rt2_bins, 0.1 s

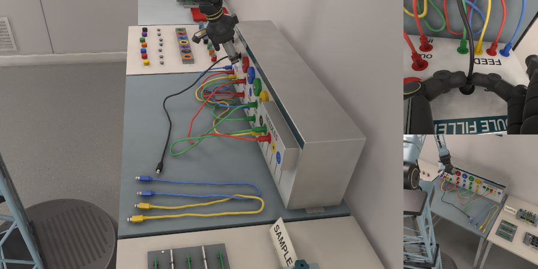R 784 -104 1000, 44 -4 -90, 31 94 10, 5, tips 0 -19 158, 30 100 175, 0 10 160, -30 100 175. Camera 35 -1026 1566, 44 65 -62, 84 -54 3

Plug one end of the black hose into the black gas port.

0 128 128 128 128 128 128 255 128 128 128 128 128 128 128 128 128 128 128 128
